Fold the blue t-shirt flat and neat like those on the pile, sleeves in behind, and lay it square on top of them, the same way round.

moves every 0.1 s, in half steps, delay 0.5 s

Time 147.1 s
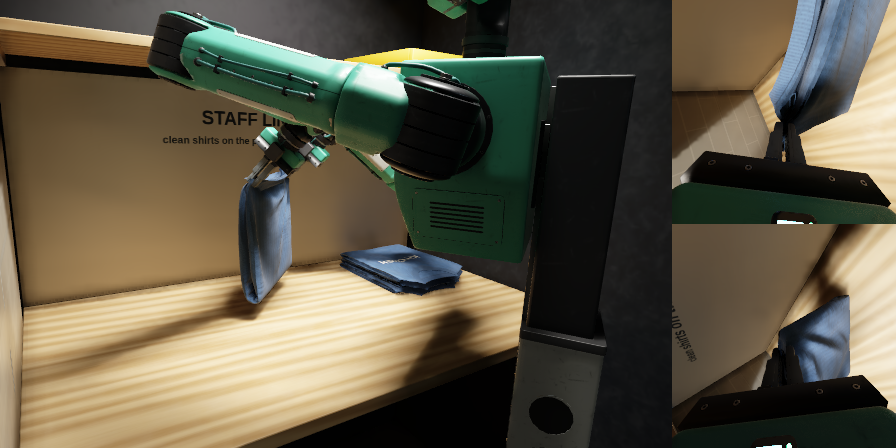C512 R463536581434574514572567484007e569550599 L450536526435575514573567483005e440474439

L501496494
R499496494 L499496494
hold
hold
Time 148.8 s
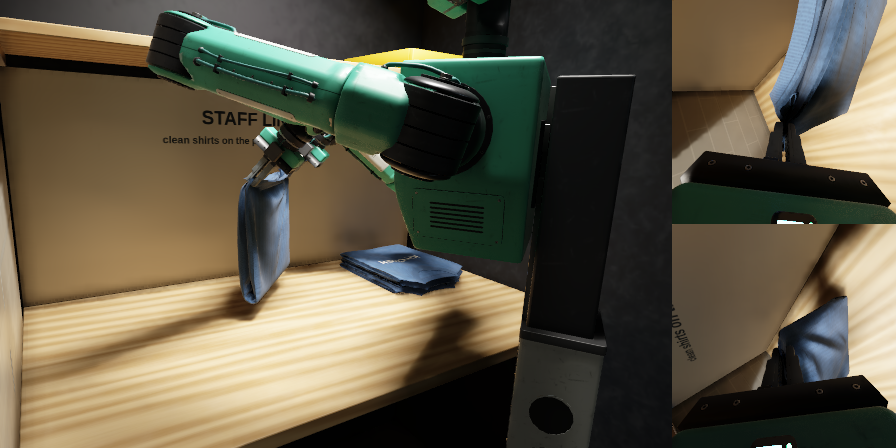C512 R461536581434573514572568484007e568550599 L449535526434574514572567484005e440473439

R475482516502498510500 L476484513502498510500
R480486513502500508500 L482486510502498508500
R489490507503500505500 L491490506
Le503496503
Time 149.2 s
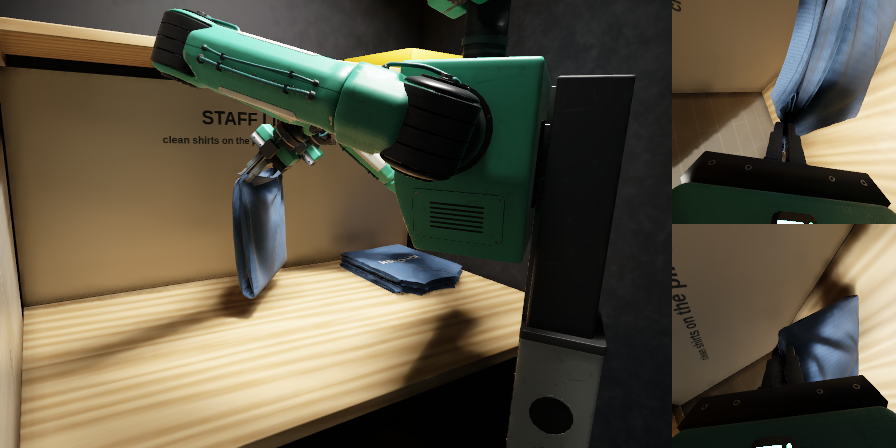C512 R456533585429569514568572485007e567550599 L445533530430569515568572485005e441473440

hold
hold
L501498496500500502500
Le489530496
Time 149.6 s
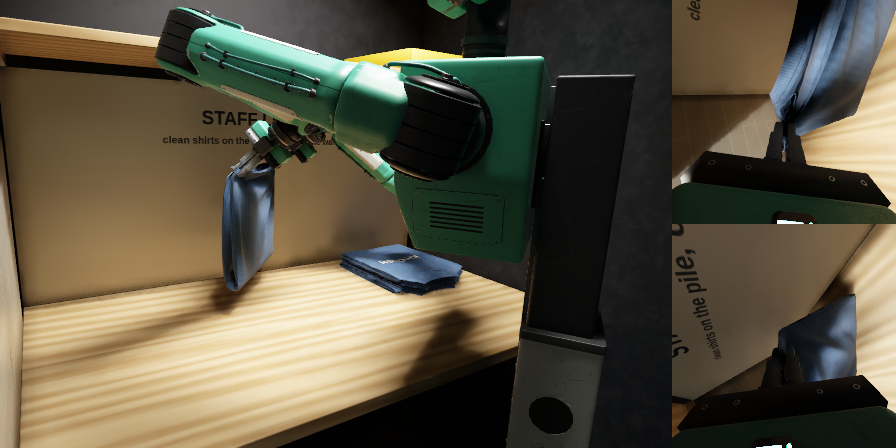C512 R451530589425565515563576486007e565550599 L440530533425565515564576487005e442472442

Le481560496
Re493506495 L501502496e479578497
Le483578498
Le488580501
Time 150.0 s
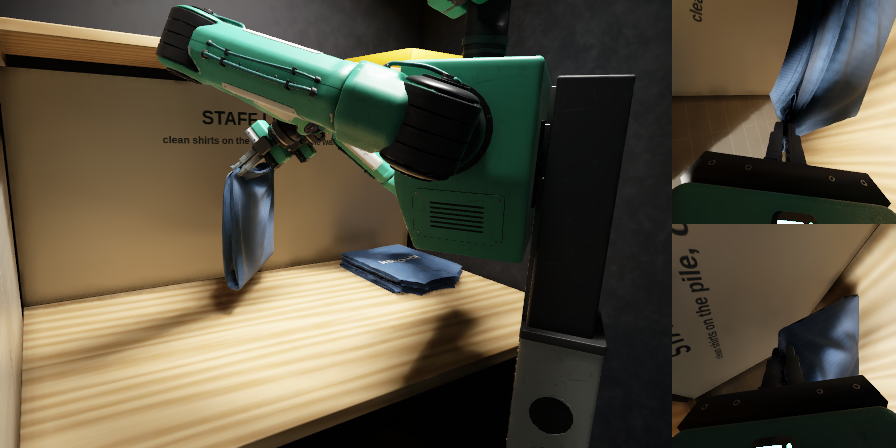C512 R451530589425564515563577487007e565550599 L440530533425565515563576487005e442471442

Le493580504
Le497556503
hold
hold
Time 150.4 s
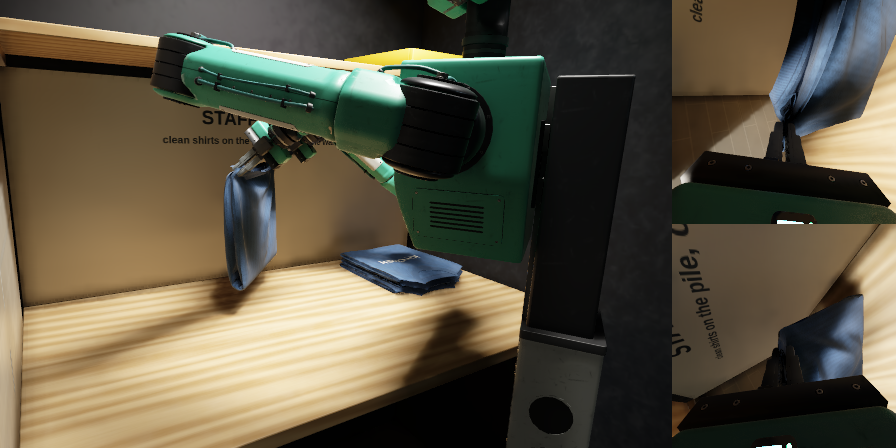C512 R451530589425564515563577487007e565551598 L440530533425565515563576487005e438485442

L502498498
Re489516488
Re473536471
Re464550457
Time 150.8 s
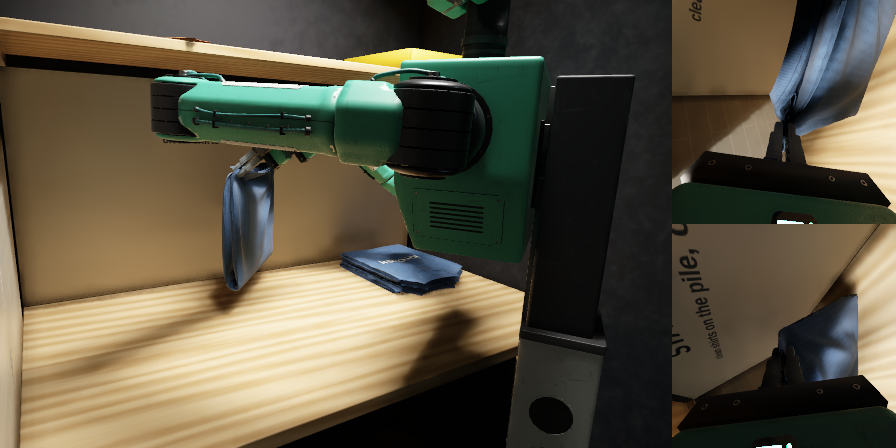C512 R451530589425564515563577487007e565550598 L440530533425564515563577487005e437496442

Re458550450
Re458548448
Re458542450
hold
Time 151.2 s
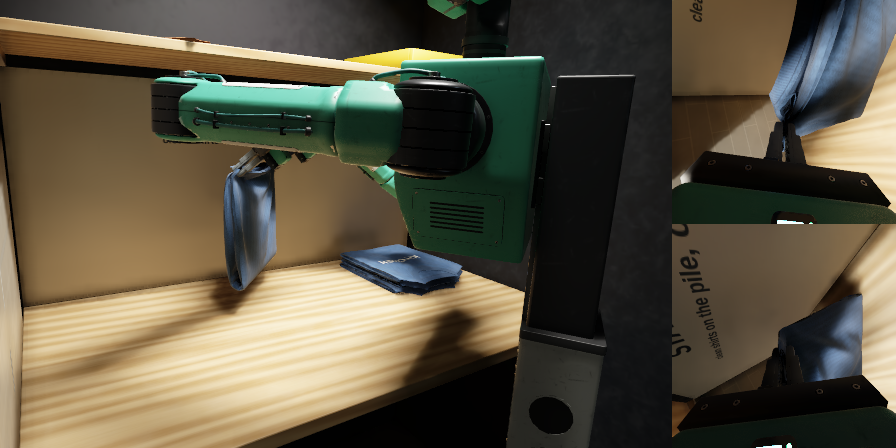C512 R451530589425564515563577487007e563554595 L440530533425564515563577487005e437496442

hold
hold
hold
hold
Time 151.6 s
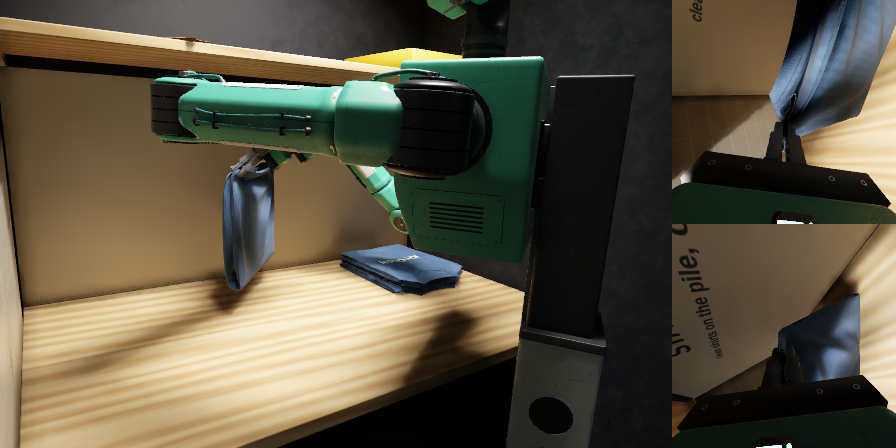C512 R451530589425564515563577487007e554564585 L440530533425564515563577487005e437496442

hold
B500501497
B500503490
B499505479
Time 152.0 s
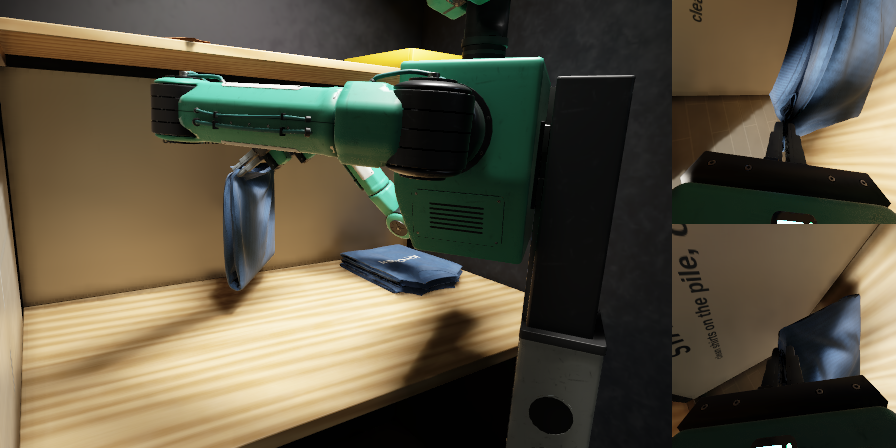C512 R451530589425564515563577487007e554565584 L440530533425564515563577487005e437496442

B498508468
B498511458
B498513449
B498515441
B497517433
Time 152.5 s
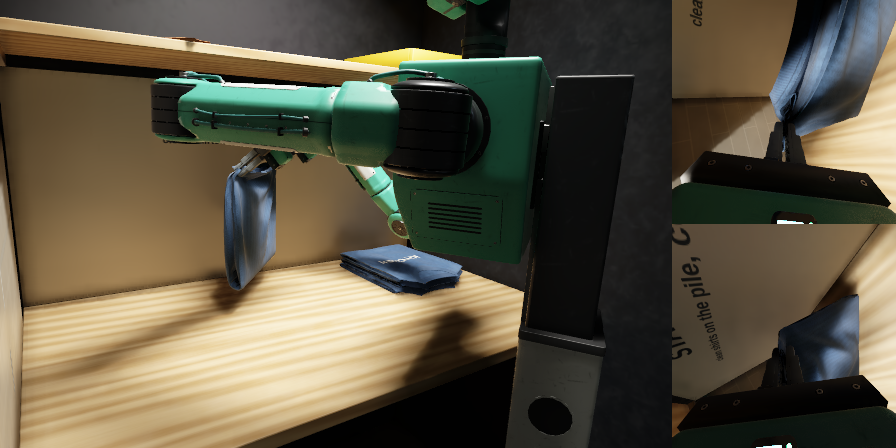C512 R453530590425564516563577486007e555565584 L441530535425564517563577486005e437496443

B497519427
B497520423
B497521420
B497521418
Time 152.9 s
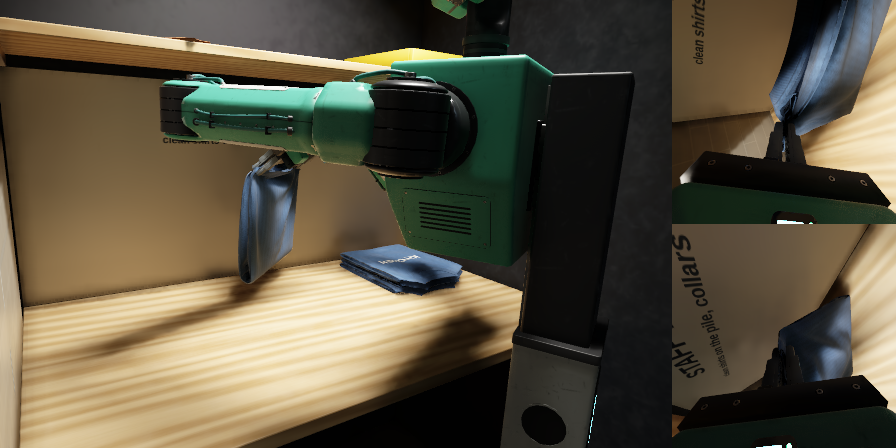C512 R475530601428564528560577477007e575565579 L454530549429564528560577477005e436496459

B497521418
B497521420
B497520422
B498519426
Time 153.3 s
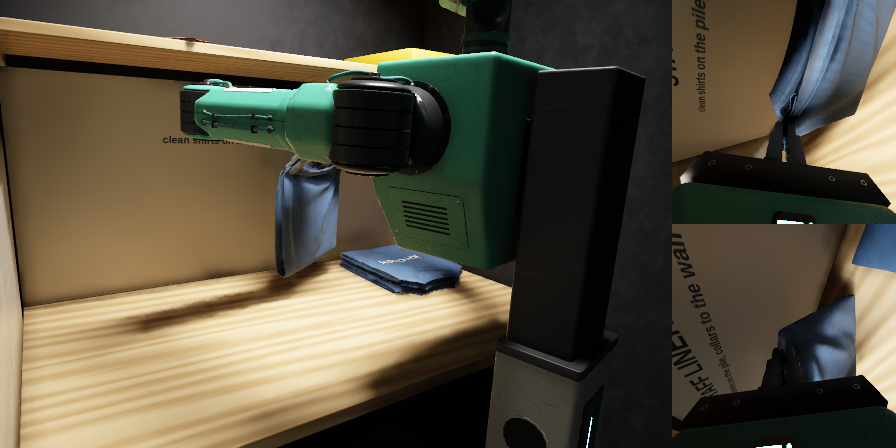C512 R503530611435564541554577466007e594565571 L473530563435564541554577466005e437496475

B498517432
B498516440
B498513447
B498511456
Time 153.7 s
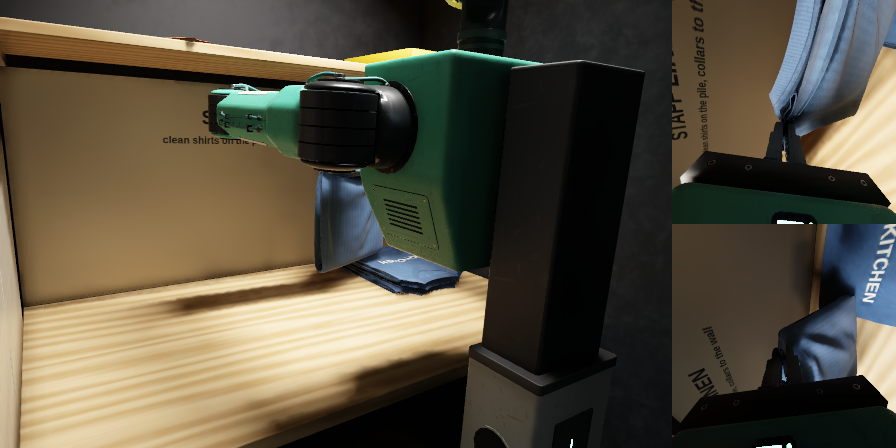C512 R544530614448564557543577453007e624565549 L502530576449564557543577452005e446496504

B498509466
B498506476
B499503487
hold
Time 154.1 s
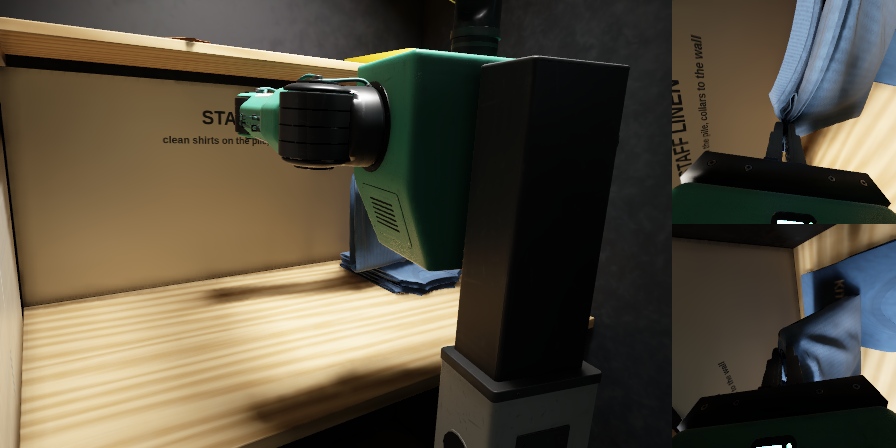C512 R572530610459564565534577446007e639565532 L524530580460564565534577445005e456496519

hold
hold
hold
hold
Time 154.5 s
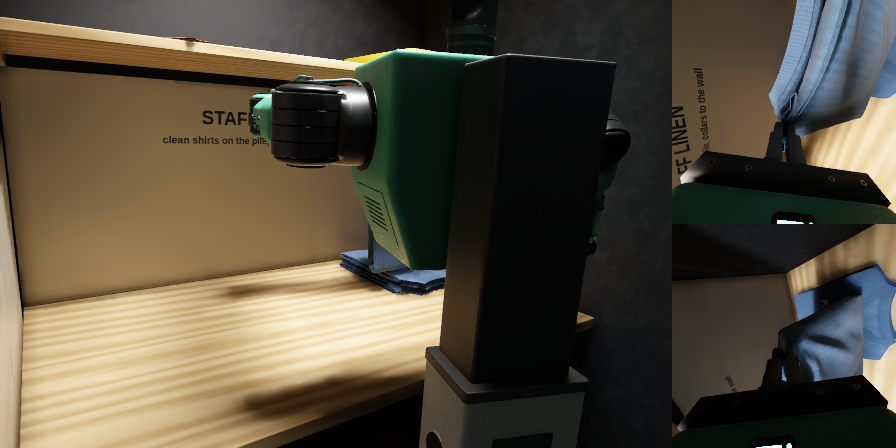C512 R584530606464564568529577443007e645565524 L534530581465564568530577443005e461496525

hold
hold
hold
hold
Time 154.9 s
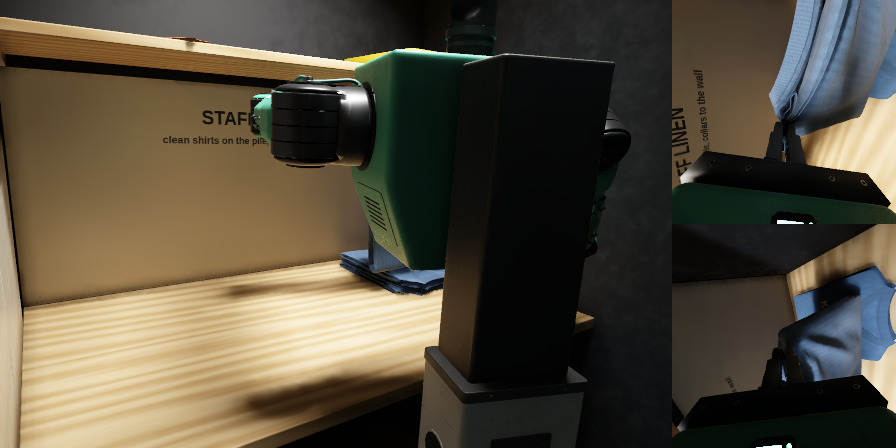C512 R584530607465564568530577443007e645565524 L534530581465564568530577443005e461496525

hold
hold
hold
hold
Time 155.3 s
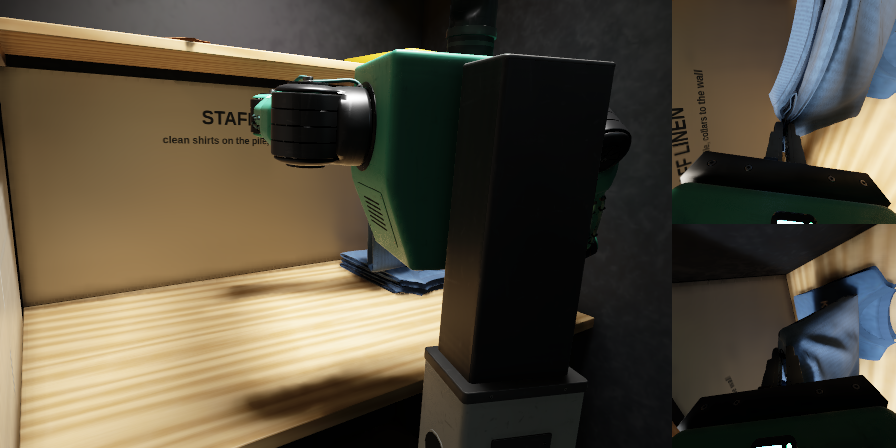C512 R584530607465564568530577443007e645565524 L534530581465564568530577443005e461496525

hold
hold
hold
hold
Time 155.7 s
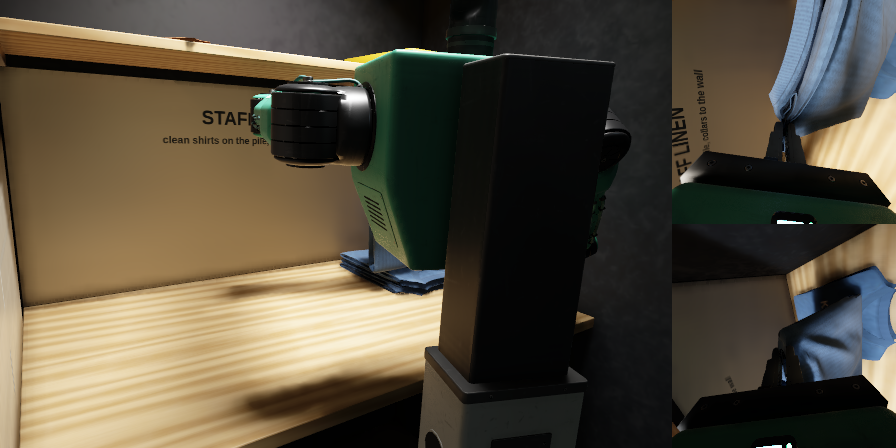C512 R584530607465564568530577443007e645565524 L533530581465564568530577443005e461496525

hold
hold
hold
hold
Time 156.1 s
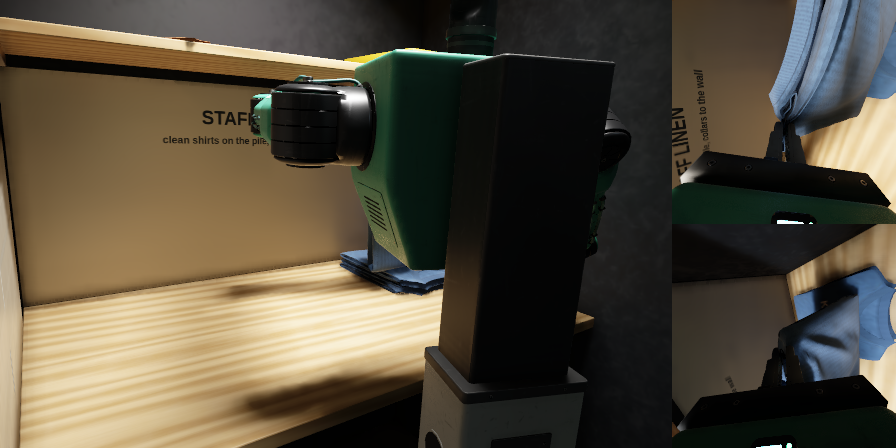C512 R584530607465564568530577443007e645565524 L533530581465564568530577443005e461496525

hold
hold
hold
hold
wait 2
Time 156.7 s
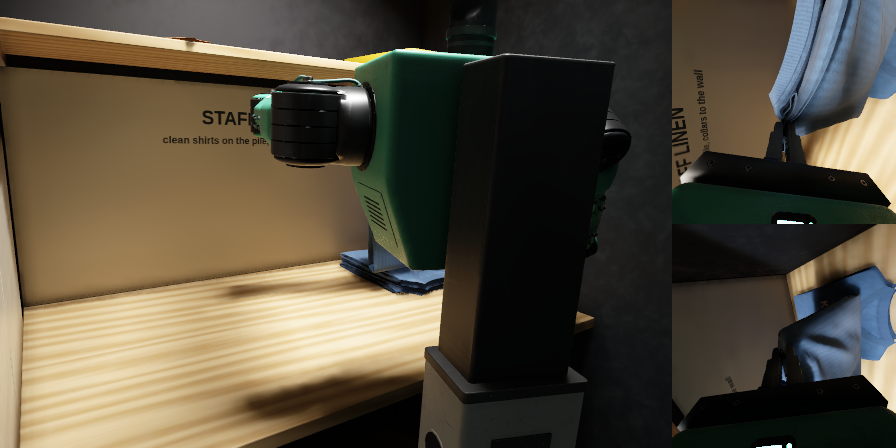C512 R584530607465564568530577443007e645565524 L533530581465564568530577443005e461496525

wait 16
R489498523 L490498521
R480498548500498500500 L481500545500498500500
R472500568500496500500e465480535 L473502563500496500500
R470500576500496500500e459478536 L472502568500496500500
R469500581500496500500e455474539 L471498572
R469498583502496500500e458468540 L471498574502498500500
R467498583e456466541 L470498576502496500500
R468498585502498500500e451460540 L470500578502496500500
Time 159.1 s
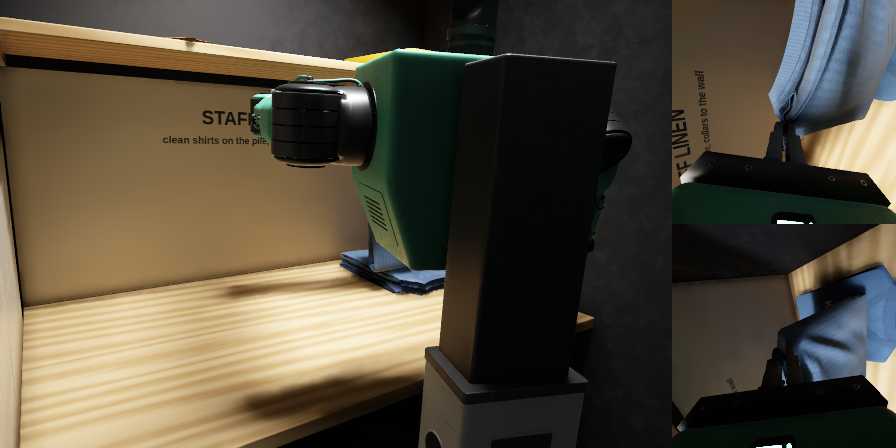C512 R582530612464564568530577443007e643563526 L532530585464564568530577443005e460496525

R468498585500496500500e449456540 L470500578502496500500
R467498583500496500500e448450540 L470498576
R469498581502496500500e449448538 L471498574500496502500
R468498579e449444536 L472498570
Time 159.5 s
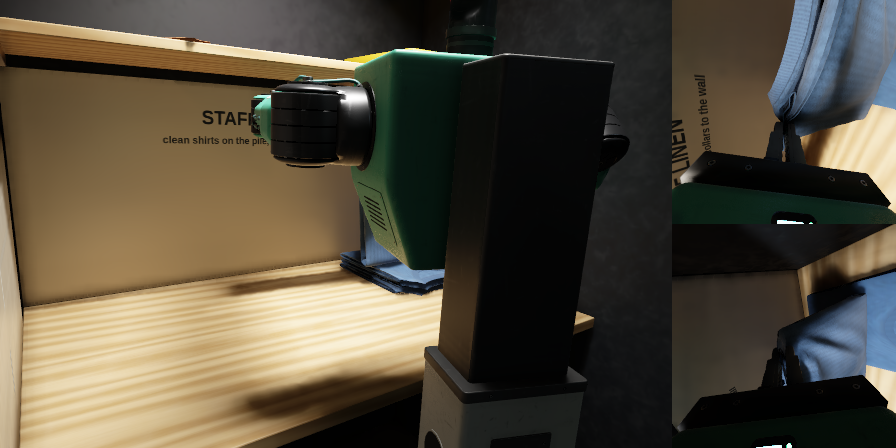C512 R576531629462564566532576444007e634557534 L526531601463565567532576444005e461496525

R471498572502498502500e448442534 L476500565502498500500
R474498567502498502500e447440530 L475498561502498500500
R476496559502498500500 L477496552
R479496552500498500500 L481496545502498502500
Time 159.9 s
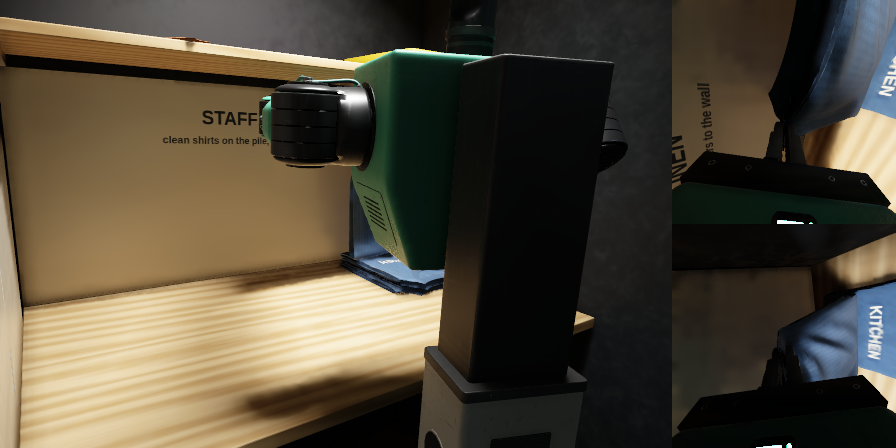C512 R569532648460565565534576444007e624548542 L521532619461565565534576445005e466497527

R481496545500498500500 L484496540502498500500
R484498536 L485496534500498500500
R488498527 L487496525500498500500
R492496518502500500500 L491496516
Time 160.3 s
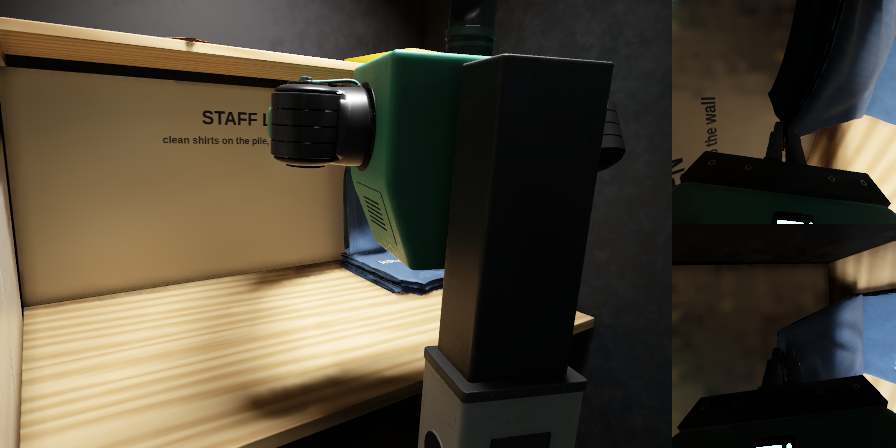C512 R562532666458564564535577446007e612534550 L515532635459565564535576446005e477497528

R493496508 L493496508
R496496501 L496498501
R498496498 L497498497
R499494496500500500500
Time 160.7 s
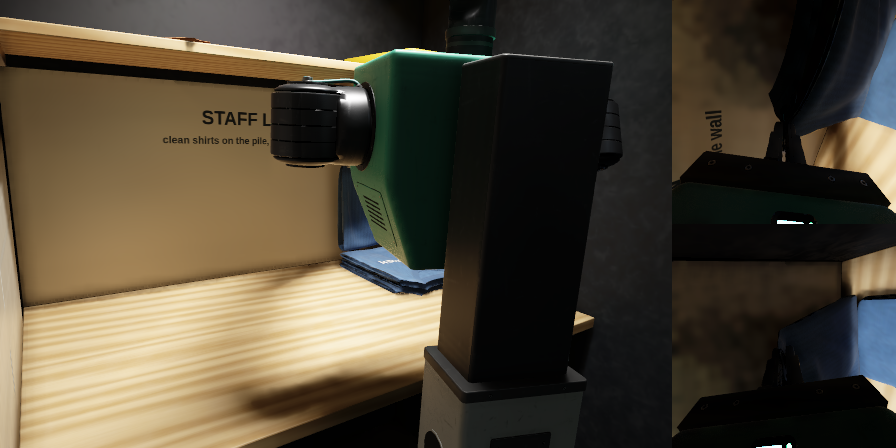C512 R559532676457564563536576446007e605521554 L512532644458565563536576446005e487498529

hold
hold
hold
hold
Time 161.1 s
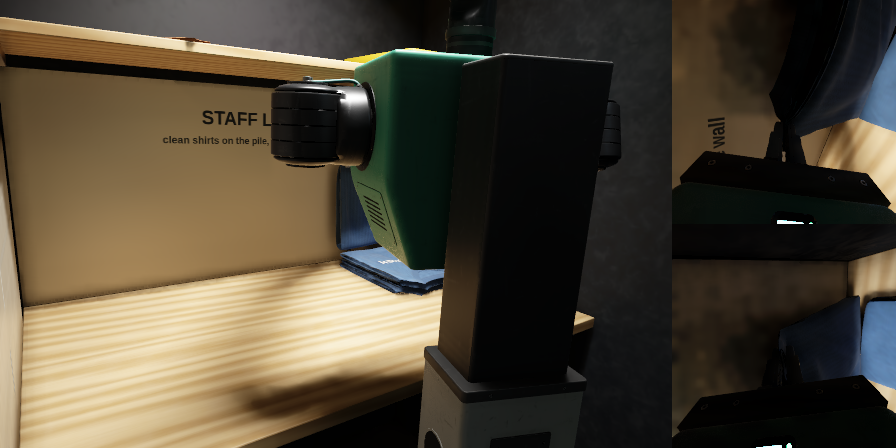C512 R558532679457564564536577447007e602518554 L511532647458565563536576446005e490498529

R502496491 L498496492
hold
R500496492
hold
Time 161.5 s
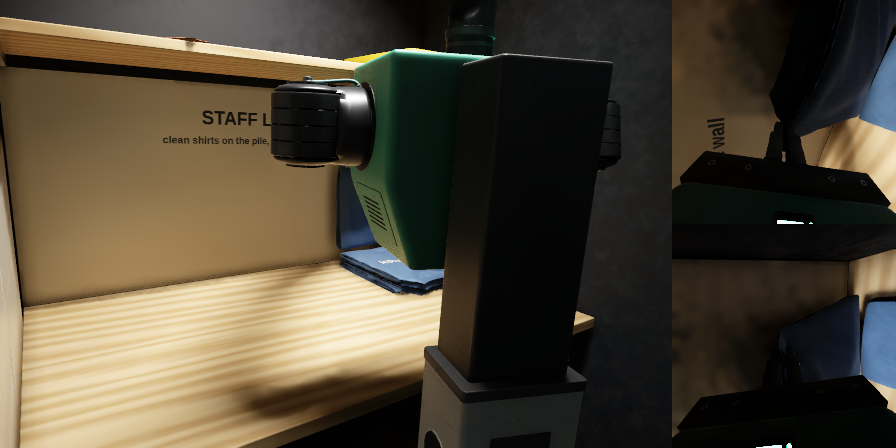C512 R558532679457564564536577447007e602517554 L511532647458565564536576446005e490498529

hold
hold
hold
hold
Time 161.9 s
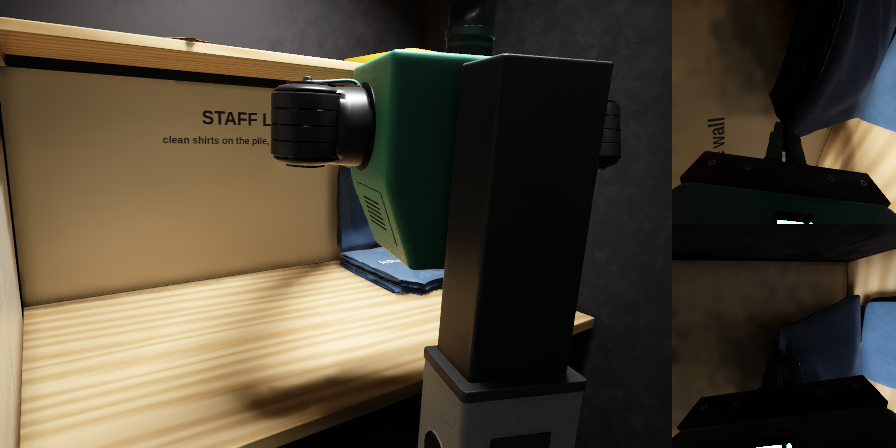C512 R558532678457564564536577447007e603518554 L511532647458565564536576446005e489498529

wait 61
R499504494 L497502495
R497512495 L495506495
R495520497 L493510497
R495522497 L493512497
R495520497 L495512497
R497518495 L497510495
R503514487 L501510485
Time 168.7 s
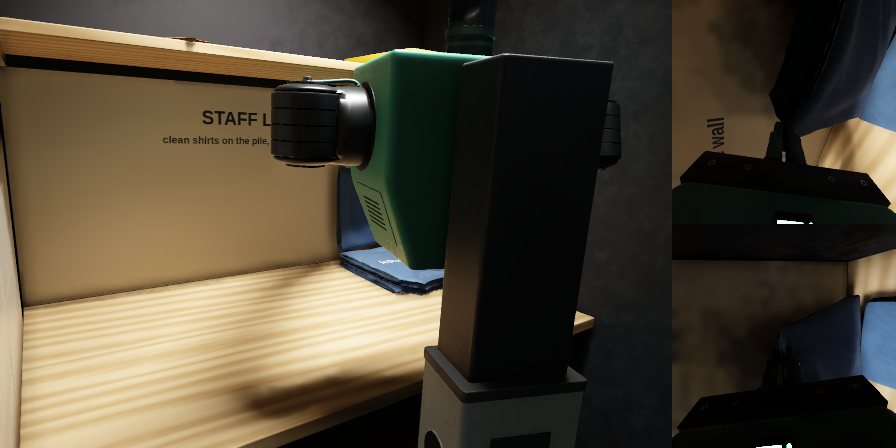C512 R558534678457564564536577447007e603519554 L511533647458565564536576446005e489499529

R511514477 L507512476
R514510472 L512512473
R516512470e514540491 L514514472
R519522467 L517524467
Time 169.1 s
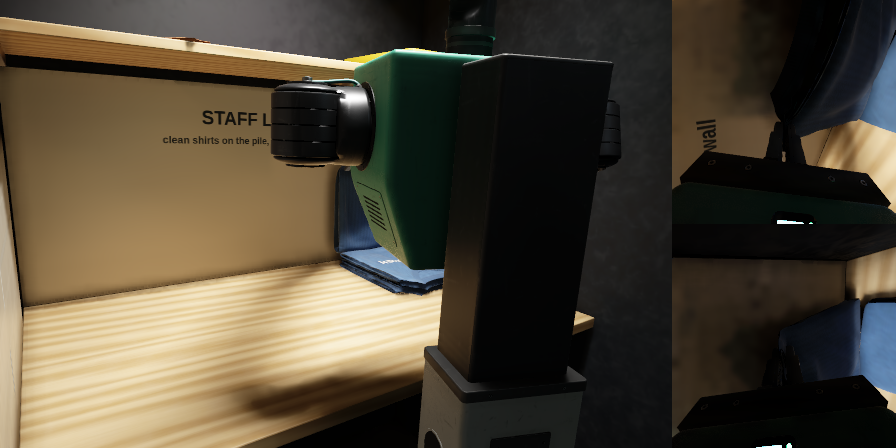C512 R557538679457564564536577447007e602520554 L510536648458565563536576446005e490500529

R522536462 L520536463e490516500
R522540460498500498500 L521542458
R524540460 L523540458498498498500
R522538460 L523540458
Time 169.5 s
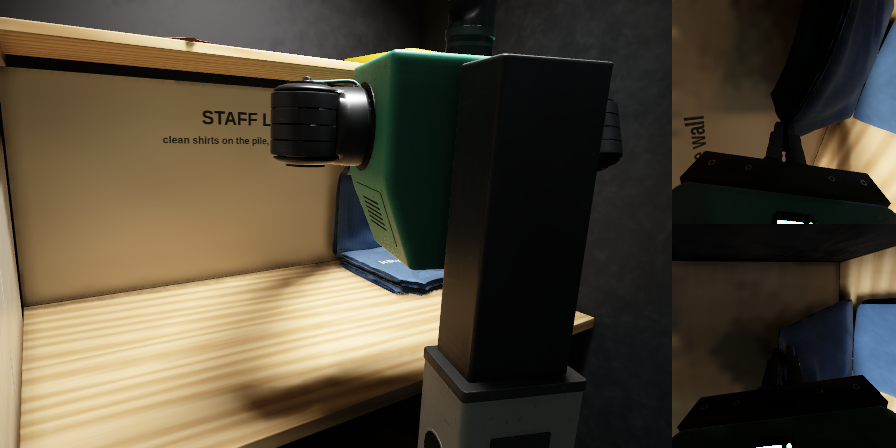C512 R560542675457564564536577447007e607529552 L513539643458564564536577447005e485502529

R524542460 L524540460
R524540460 L524542460
R524540460498500498500 L522540460498500498500
R524540460e521538473 L522542460
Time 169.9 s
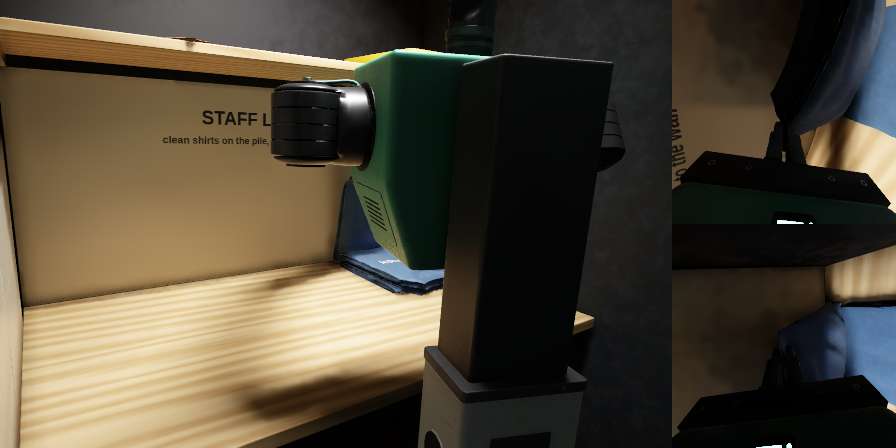C512 R565550668458565563536576446007e614542547 L518548636458565563536576446005e481505528

R524538460e520538471 L524540460
R524540460e522536470 L524540460
R524540460e524534472 L524540460498500500500
R524540462498500498500e524532470 L524542460498500498500
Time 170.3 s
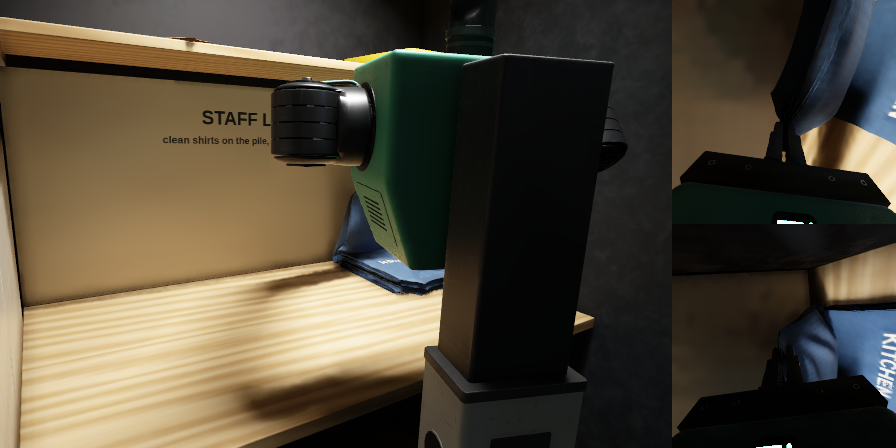C512 R570559660458566563537575446007e622552541 L523557628458566562537575446005e479510528

R524540462e522528470 L524542460
R524540462e524526468 L522540460
R524540460e525528466 L524540460498500498500
R522540460e524526468 L526542459
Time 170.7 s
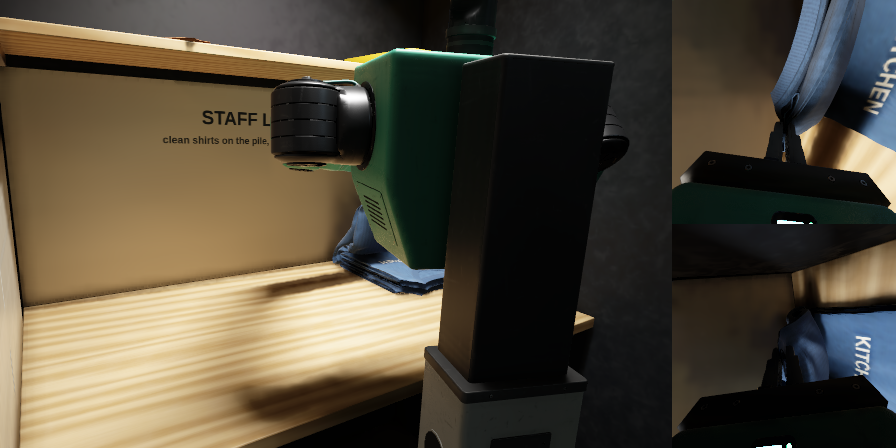C512 R576568652458566562537575445007e628561533 L528565620458566562537575445005e479515527

R524540460498500498500e522524469 L524540460
R524540460 L522542460
R520536463 L520538463
R513522477 L513522475498500498500
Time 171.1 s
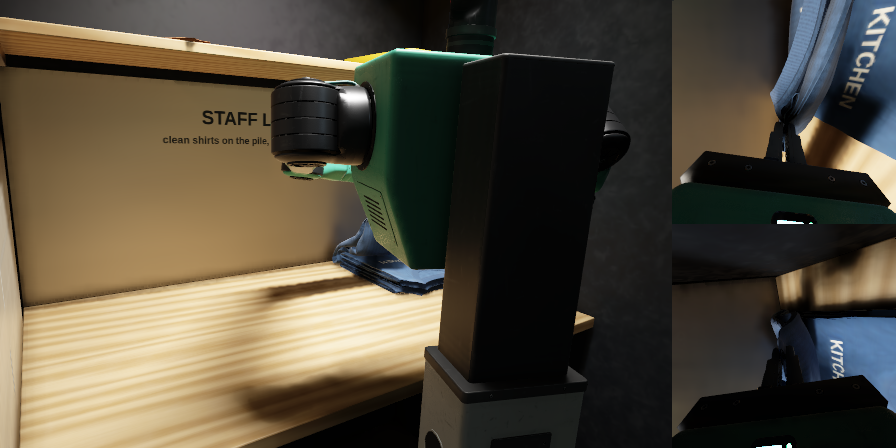C512 R581577644458567562538574445007e634568526 L534575612459567561538574445005e480520526

L504506489e506500501
hold
hold
hold
